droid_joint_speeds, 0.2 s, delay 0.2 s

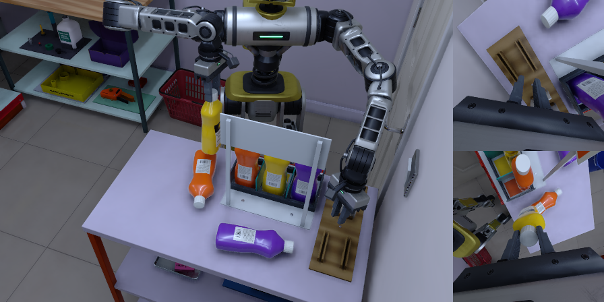R joints 130 55 -102 128 -65 90 10, 327 -184 300, 11 2 -99, 87 -48 9, 33. L joints 91 18 -109 44 -73 70 -41, 627 175 106, 10 -10 -99, -90 -43 -5, 20. Torso joints 479. Base. Camera 1347 -135 1103, -70 0 -72, -1 100 0

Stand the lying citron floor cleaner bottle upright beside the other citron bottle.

[-0.12, -0.47, 0.23, -0.23, 0.22, -0.02, -0.42, 0.79, 0.00, 0.00, 0.00, -0.01, 0.00, 0.00, -0.01, 0.82, 0.000, 0.000, 0.000, 0.00]
